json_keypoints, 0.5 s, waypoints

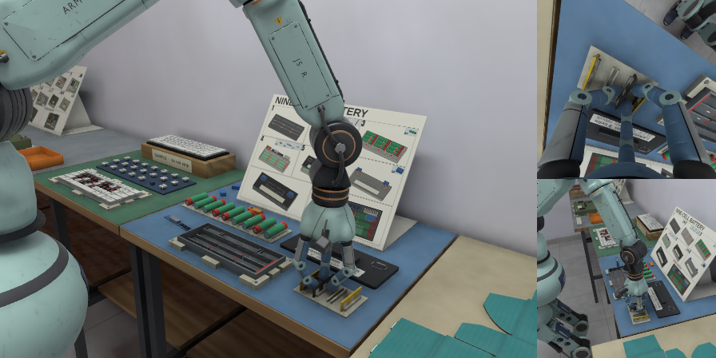R 369 -300 25, -1 1 -100, -1 100 1, 19, tips 0 -18 147, 15 9 147, -15 9 147. Base. Camera -168 -658 442, 69 63 -34, 68 -73 2
{"arm": {"points": [370.1, -300.7, 144.9, 369.7, -319.5, 24.8, 369.2, -280.5, 25.0], "thumb": [0.0, -17.5, 146.8], "index": [15.2, 8.9, 146.6], "middle": [-15.1, 8.8, 146.9]}, "base": [0.0, 0.0, 0.000]}

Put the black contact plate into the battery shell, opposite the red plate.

{"arm": {"points": [369.8, -300.1, 145.1, 369.6, -311.2, 25.1, 369.2, -288.7, 25.1], "thumb": [0.0, -8.3, 146.8], "index": [7.4, 4.8, 146.8], "middle": [-8.4, 4.9, 147.0]}, "base": [-0.2, -0.2, 0.000]}
